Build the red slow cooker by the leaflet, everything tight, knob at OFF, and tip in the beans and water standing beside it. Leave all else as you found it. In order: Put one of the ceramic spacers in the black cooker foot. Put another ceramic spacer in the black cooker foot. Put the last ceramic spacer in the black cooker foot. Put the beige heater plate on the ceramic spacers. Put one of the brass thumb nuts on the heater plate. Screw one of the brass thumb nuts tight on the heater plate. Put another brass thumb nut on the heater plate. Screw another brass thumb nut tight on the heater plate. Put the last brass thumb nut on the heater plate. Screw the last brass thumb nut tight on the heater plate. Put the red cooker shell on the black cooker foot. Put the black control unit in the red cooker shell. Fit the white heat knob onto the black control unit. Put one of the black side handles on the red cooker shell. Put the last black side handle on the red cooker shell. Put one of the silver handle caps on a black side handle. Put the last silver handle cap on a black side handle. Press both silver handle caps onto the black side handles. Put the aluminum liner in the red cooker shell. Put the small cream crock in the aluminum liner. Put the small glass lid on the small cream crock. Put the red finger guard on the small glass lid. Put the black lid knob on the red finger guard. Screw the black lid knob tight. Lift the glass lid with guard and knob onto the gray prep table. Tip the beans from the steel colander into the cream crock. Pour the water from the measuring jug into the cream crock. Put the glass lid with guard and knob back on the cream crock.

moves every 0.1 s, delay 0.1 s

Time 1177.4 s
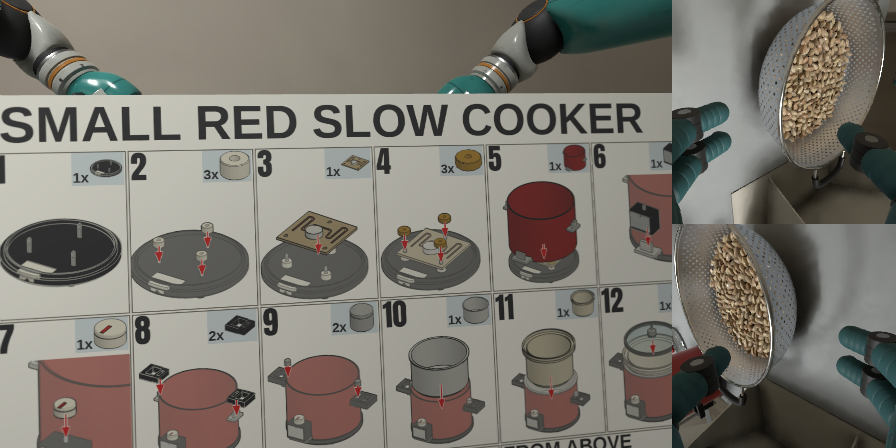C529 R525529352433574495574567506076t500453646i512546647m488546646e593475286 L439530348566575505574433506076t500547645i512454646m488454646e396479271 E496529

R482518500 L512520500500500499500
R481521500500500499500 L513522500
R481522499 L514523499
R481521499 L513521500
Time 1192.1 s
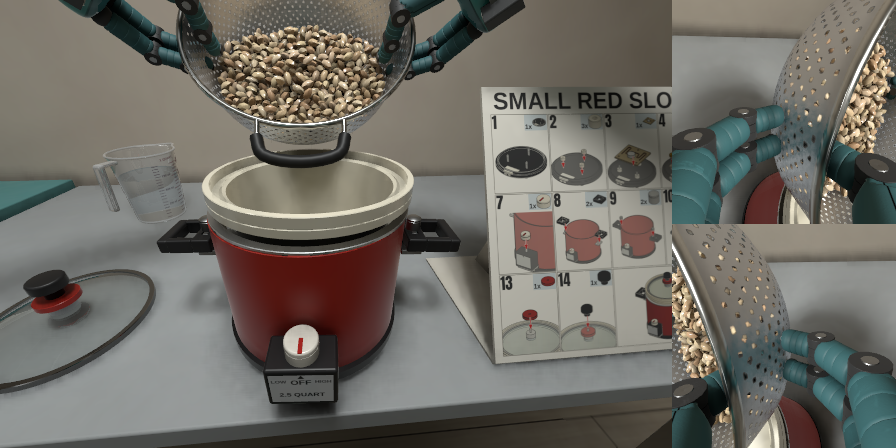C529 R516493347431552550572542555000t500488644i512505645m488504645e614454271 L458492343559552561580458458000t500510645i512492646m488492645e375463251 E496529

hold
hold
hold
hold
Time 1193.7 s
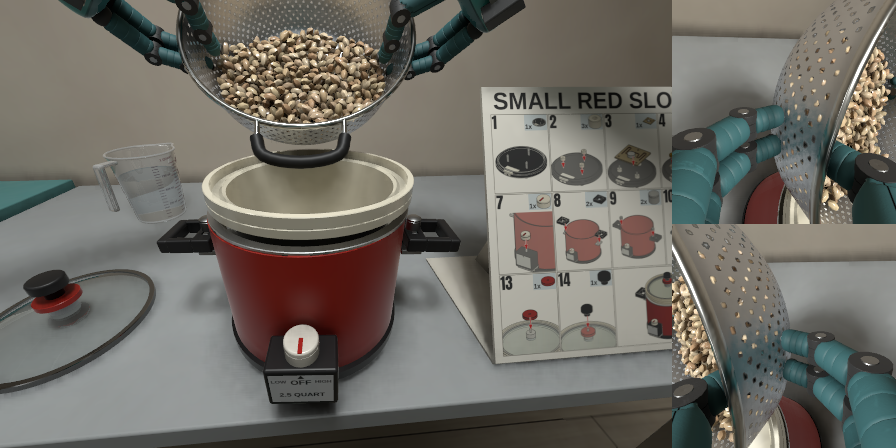C529 R516493347431552550572542555000t500488644i512505645m488504645e614454271 L458492344559552561580458458000t500510645i512492646m488492645e375463251 E496529

hold
hold
hold
hold
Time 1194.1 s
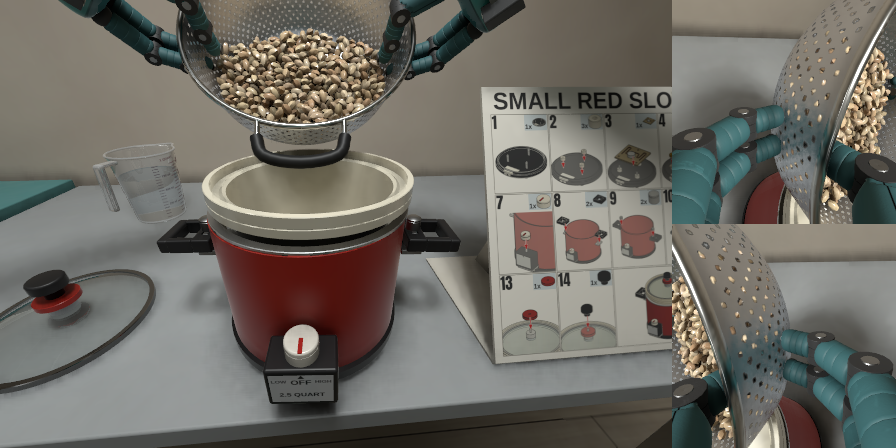C529 R516493347431552550572542555000t500488644i512505645m488504645e614454271 L458492344559552561580458458000t500510645i512492646m488492645e375463251 E496529

hold
hold
hold
hold
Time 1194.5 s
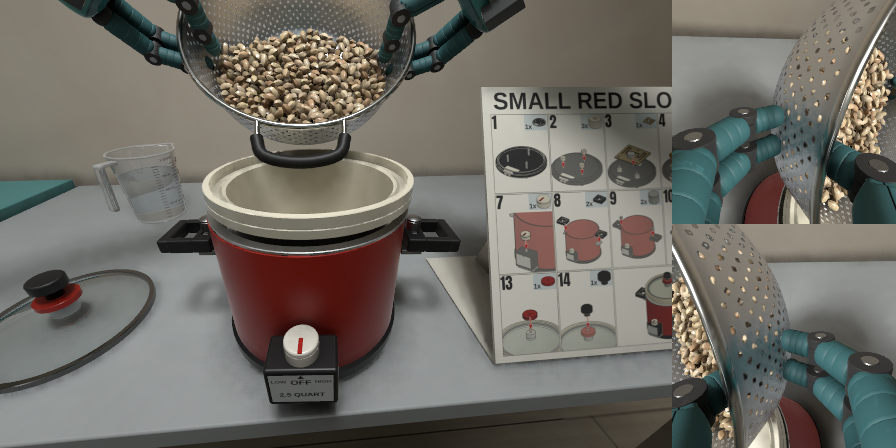C529 R516493347431552550572542555000t500488644i512505645m488504645e614454271 L458492344559552561580458458000t500510645i512492646m488492645e375463251 E496529

hold
R502498498502498501500 L499496498503501498500i500521488m500520489
R503497498504498501500 L500495498505502498500
R504497498506499501500 L501495498506502499500
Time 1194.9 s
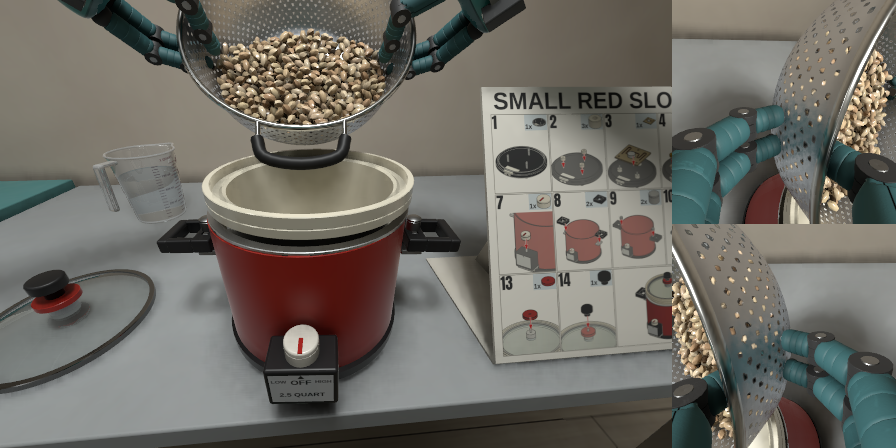C529 R516493347430551550571541556000t500488644i512505645m488504645e615455270 L458492343559551562580459457000t500510645i512492646m488492645e375463251 E496529

R504496498506499501500 L501494498507501499500
R505497498506499501500 L501495498507501499500
R504497497507498502500 L501494498507502499500
R504497497507498502500 L501495497507502499500
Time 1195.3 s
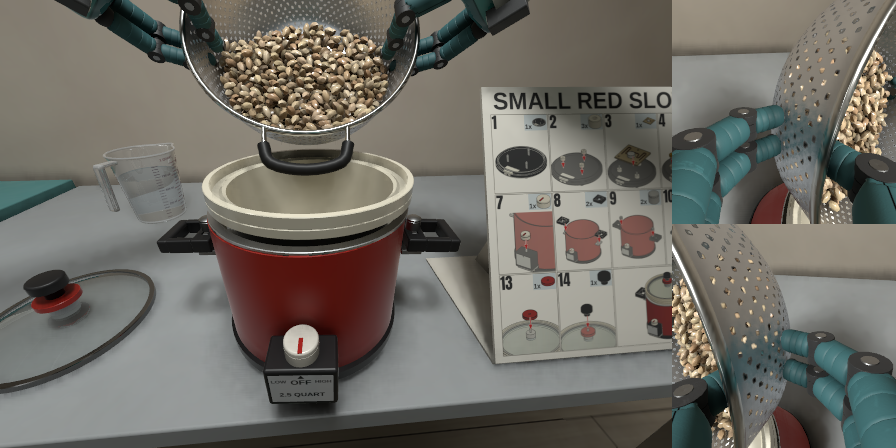C529 R517492347430546555571537560000t500488644i512505645m488504645e616455269 L459491343559546566581463454000t500510645i512493645m488493645e374464250 E496529

R504497497506499501500 L501495497507501499500
R503498496505499501500 L500496497505501499500
R502499496504498501500 L500496496504502499500
R502499496503498501500 L499497496504502499500
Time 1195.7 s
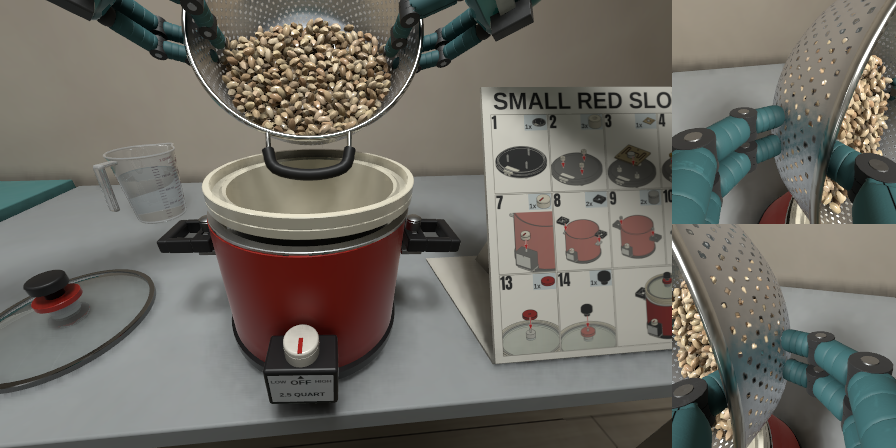C529 R517492346430541558571532563000t500488644i512505645m488504645e618458267 L460490343559541570581468451000t500510645i512493645m488493645e373466249 E496529

R501499496503498501500 L499496497504502498500
R501499496503498501500 L499497496503502498500
R502499495503499501500 L499497496503502499500
R502499495503499500500 L499496495504502499500
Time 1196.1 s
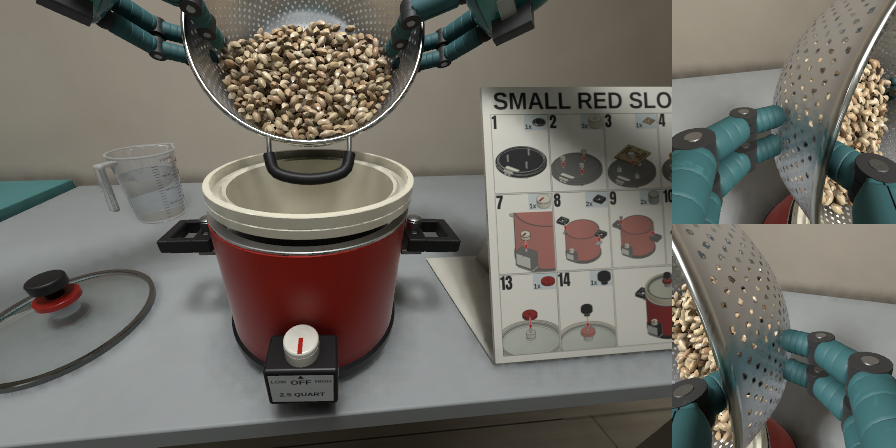C529 R518491346429538560571530564000t500488644i512505645m488504645e620461266 L460490342559538571581470449000t500510645i512493645m488493645e373468248 E496529

R502500495503498500500 L499497495504502499500t500473483i500520489
R501500495503498501500 L499497495504502499500
R502499496503498501500 L499497496503502499500
R502499496503498501500 L499497496503502499500
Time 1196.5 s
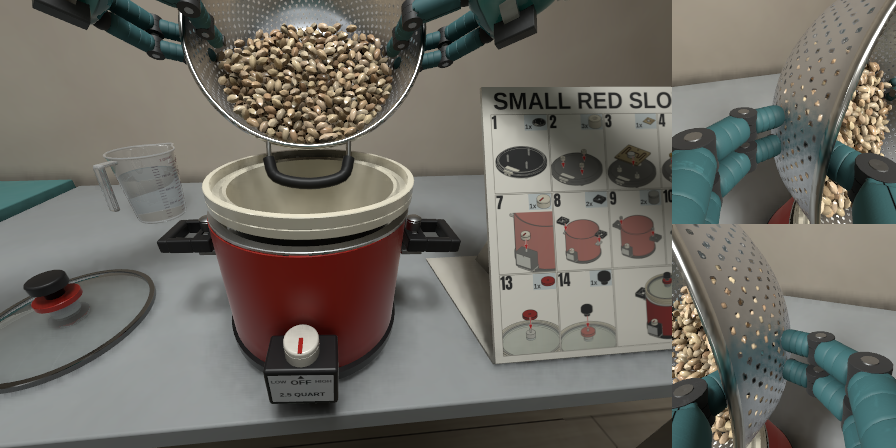C529 R518491344429535561571528565000t500488644i512505645m488504645e620463266 L460490341559535573581472448000t500510645i512493645m488493645e372469247 E496529

R502499496503498500500 L499496495504502499500
R502500495503498500500 L499497495504502499500
R502500495503498501500 L499497495503502499500
R502500495503498501500 L499497496503502499500
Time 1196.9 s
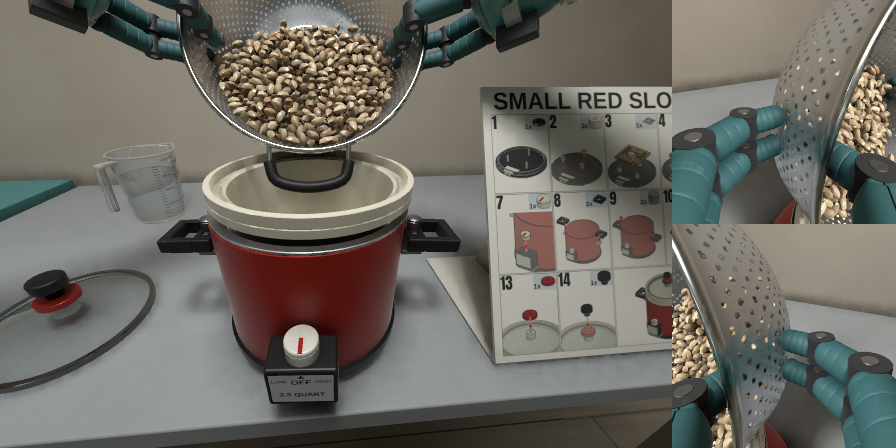C529 R518491343429533562570525566000t500488644i512505645m488504645e621466265 L460490340559532574581475447000t500510645i512493645m488493645e371472246 E496529

R502500495503498500500 L499497496504502499500
R502499496503498500500 L499497496504502499500
R502500496503498501500 L499497495503502499500
R502499495503498501500 L499497495503502499500
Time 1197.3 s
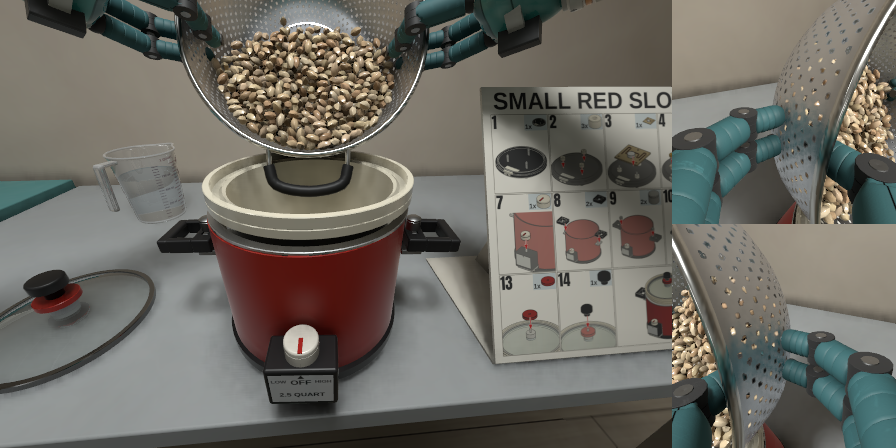C529 R518491342429530564570523567000t500488644i512505645m488504645e622469264 L460490339558530576581477446000t500510645i512493645m488493645e371474245 E496529

R502500495503498500500 L499497495504502499500
R502499496504498500500 L499497496504502499500
R501500496 L499497496504502499500
R502500495503498501500 L499497496
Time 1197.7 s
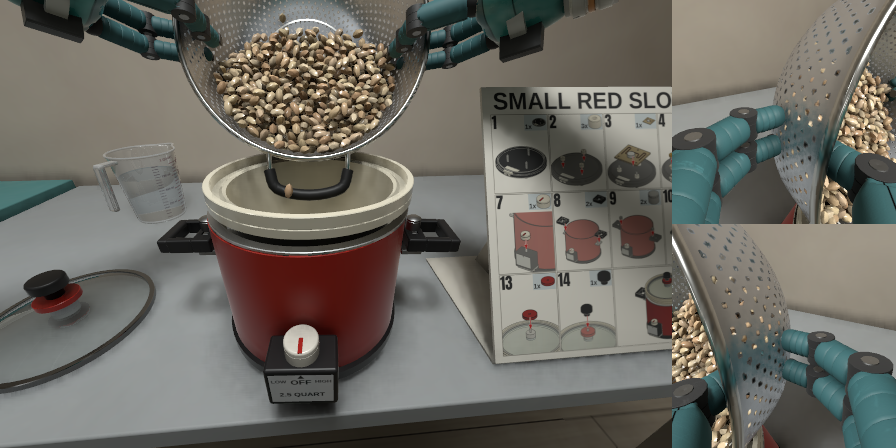C529 R518492341429527565570520568000t500488644i512505645m488504645e623473262 L461490337558526577581481445000t500510645i512493645m488493645e370478243 E496529

R502499495503498501500 L499497495503503499500
R502500495503498500500 L499496495504503499500
R501499496503498500500 L499497495504502499500
R502500496503498500500 L499498496503502499500
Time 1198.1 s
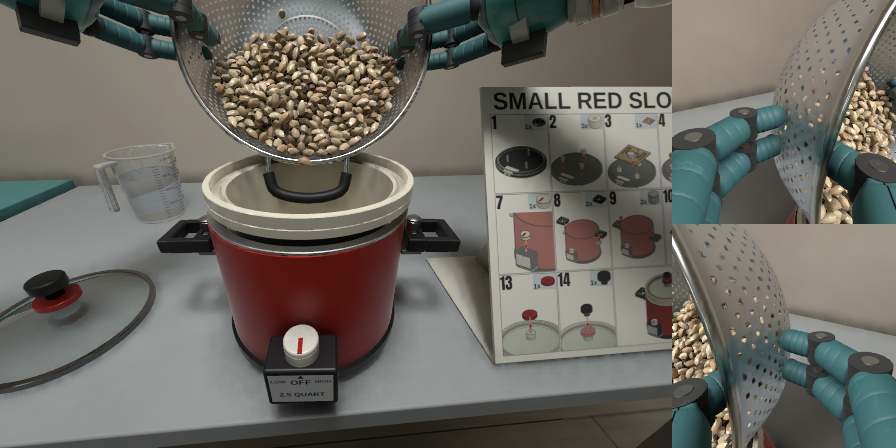C529 R518492340429524566570518569000t500488644i512505645m488504645e624477261 L461490336558524578581483444000t500510645i512493645m488493645e370481242 E496529

R502500496504498500500 L500497496504502499500
R502500496 L500497495504502499500
R502500495503497501500 L499497495504502499500
R501499495504497501500 L499496495504503499500
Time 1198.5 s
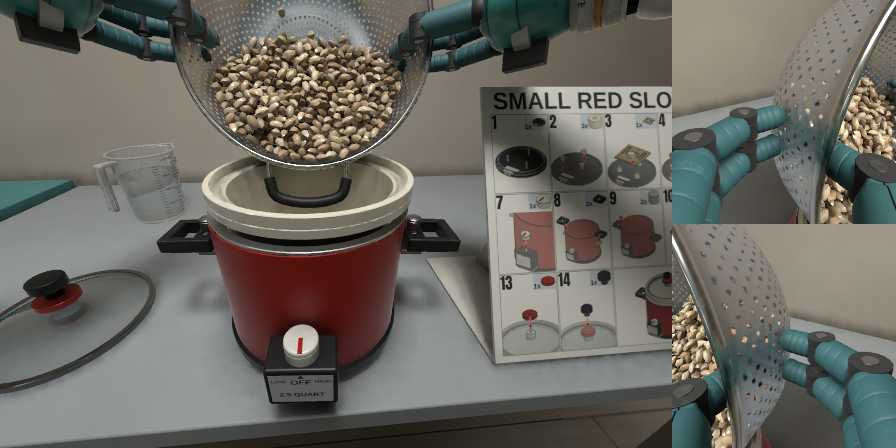C529 R518492338429520567570515570000t500488644i512505645m488504645e624480260 L461491334558520579581486444000t500510645i512493645m488493645e370484241 E496529

R501500496503498500500 L499497496503503499500e499508494
R501499496503498500500e502507496 L500497496503502499500e500511494
R502499496503498500500e502509495 L500497496504502499500e499509494
R502501495503498500500 L500497495504503499500e499507494
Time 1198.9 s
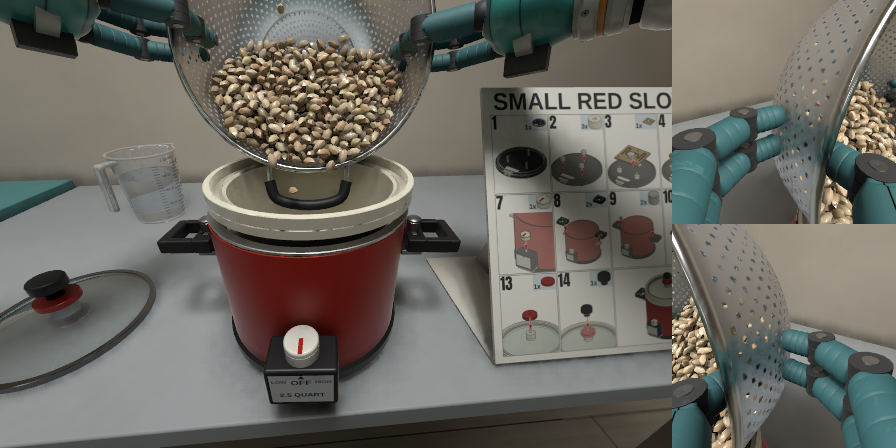C529 R518492337429517568570512570000t500488644i512505645m488504645e624485258 L461491333558518580581488443000t500510645i512493645m488493645e371490239 E496529

R501500495503498500500 L500496495504503499500
R501499495503497500500 L499497495504502499500
R501500496503497500500 L500497496504502499500e499508494
R501500496503498500500 L500497496503503499500e500509495
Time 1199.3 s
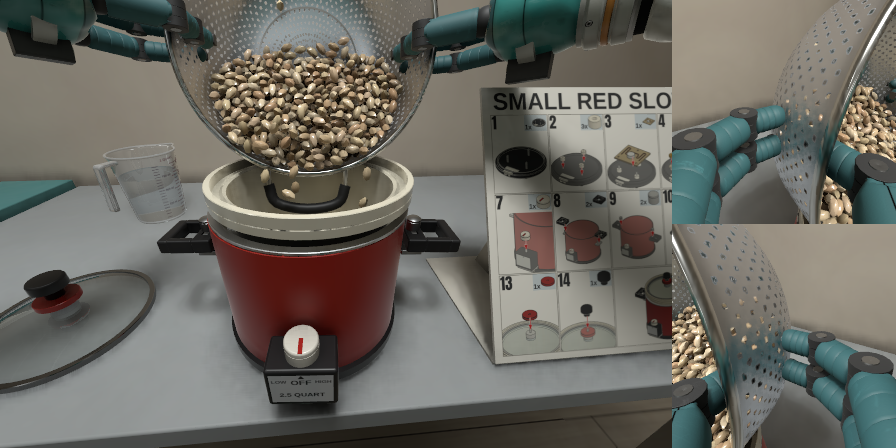C529 R518492336428514568570509571000t500488644i512505645m488504645e624489256 L461491332558514580581491443000t500510645i512493645m488493645e371495237 E496529

R501500496503498500500 L500497496503503499500e500507495
R501499497 Le499502496
hold
hold
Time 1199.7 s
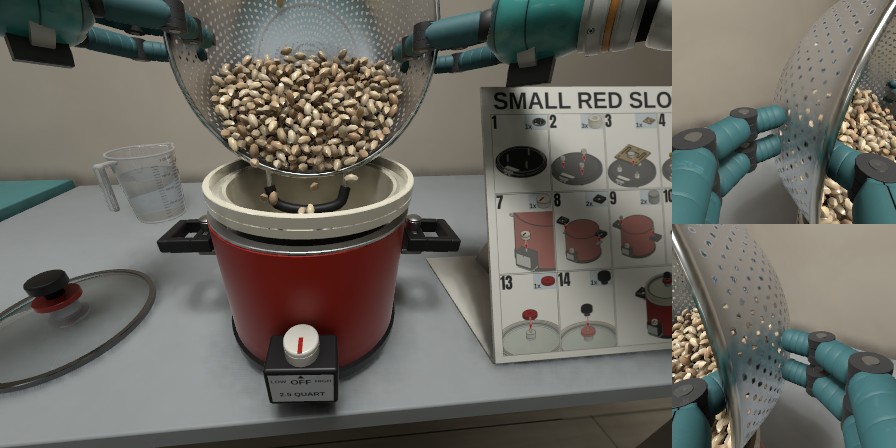C529 R519492335429512569570508571000t500488644i512505645m488504645e624491256 L461491331558513580581492442000t500510645i512493645m488493645e372498236 E496529

hold
hold
hold
hold
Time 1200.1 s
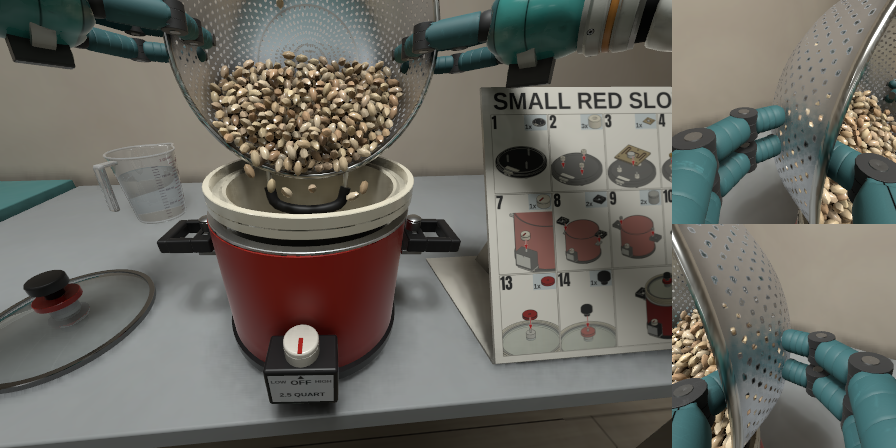C529 R519493335429513569570508571000t500488644i512505645m488504645e624491256 L461491331558513580581492442000t500510645i512493645m488493645e372498236 E496529

L499496498
hold
hold
L500496499501502499500
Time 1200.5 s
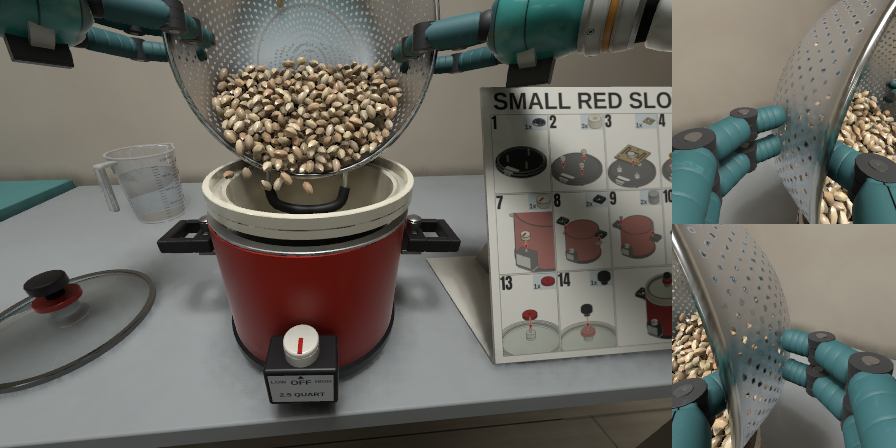C529 R519492335429512569570508571000t500488644i512505645m488504645e624491256 L461491331558513580581492442000t500510645i512493645m488492645e372498236 E496529

hold
hold
hold
hold
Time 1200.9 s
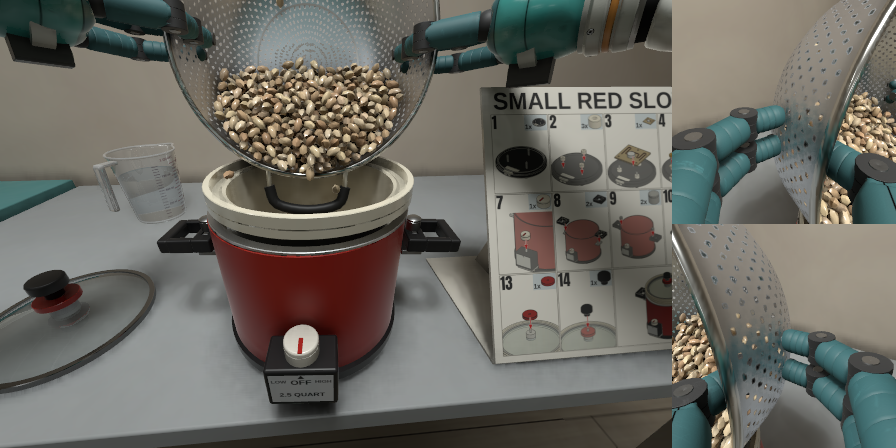C529 R519492335429512569570508571000t500488644i512505645m488504645e624491256 L461491331558513581581493442000t500510645i512493645m488493645e372499236 E496529

hold
hold
hold
hold
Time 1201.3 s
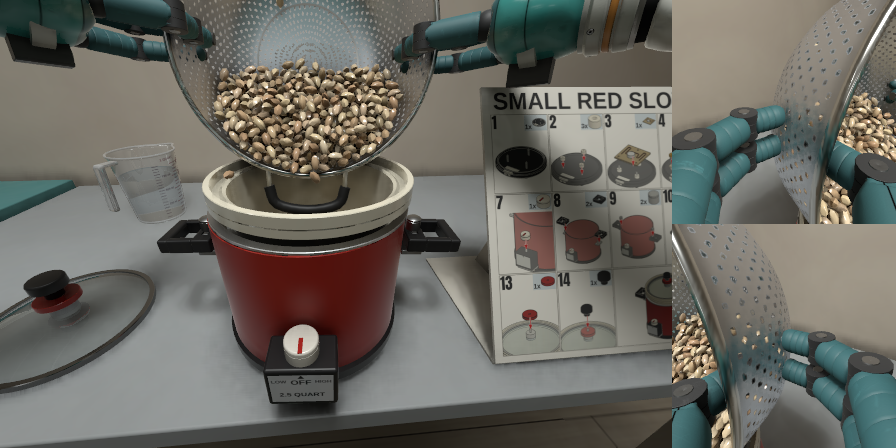C529 R519492335429512569570508571000t500488644i512505645m488504645e624491256 L461491331558513580581493442000t500510645i512493645m488493645e372499236 E496529

hold
hold
hold
hold
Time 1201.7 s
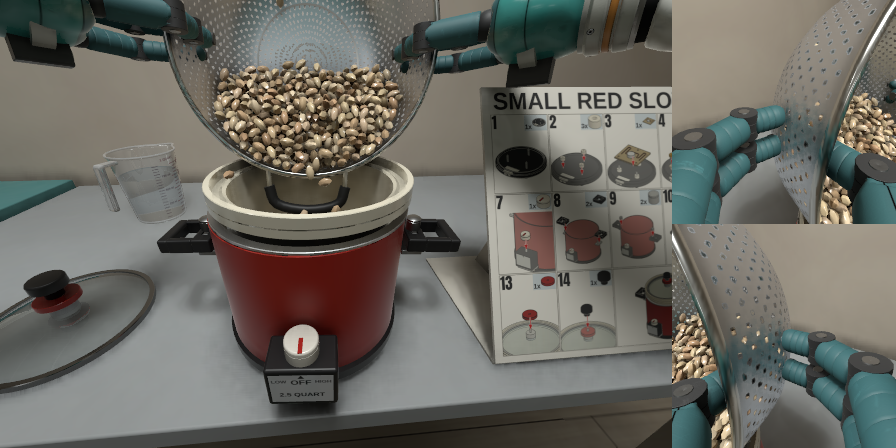C529 R519492335429512569570508571000t500488644i512505645m488504645e624491256 L461491331558513580581493442000t500510645i512493645m488493645e372499236 E496529

hold
hold
hold
hold
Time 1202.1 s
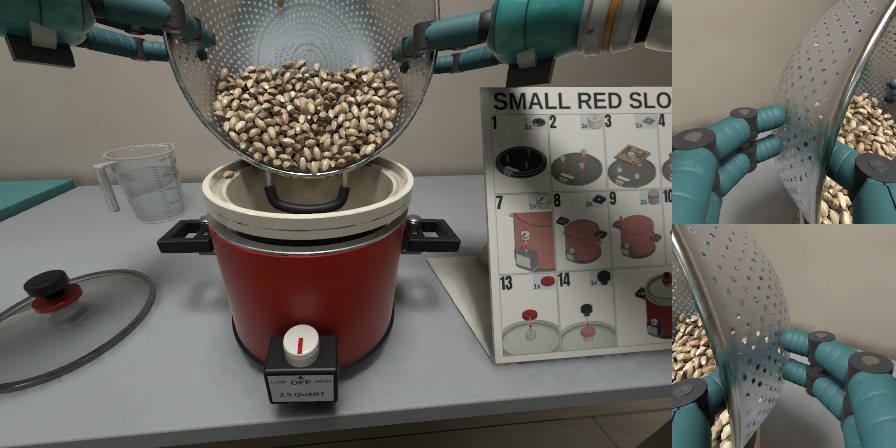C529 R519492335429512569570508571000t500488644i512505645m488504645e624491256 L461491331558513581581493442000t500510645i512493645m488493645e372499236 E496529

hold
hold
hold
hold
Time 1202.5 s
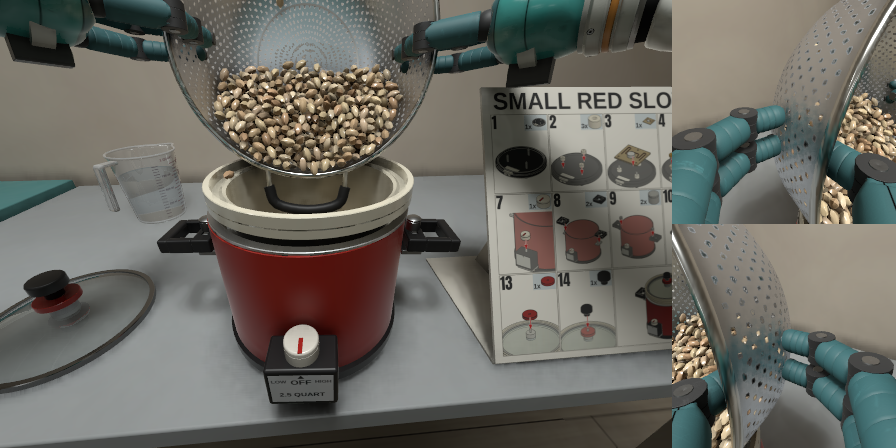C529 R519492335429512569570508571000t500488644i512505645m488504645e624491256 L461491331558513580581493442000t500510645i512493645m488493645e372499236 E496529

hold
hold
R501499496501497500500 L499496496502503499500
R501499494502497500500 L499496494503503499500
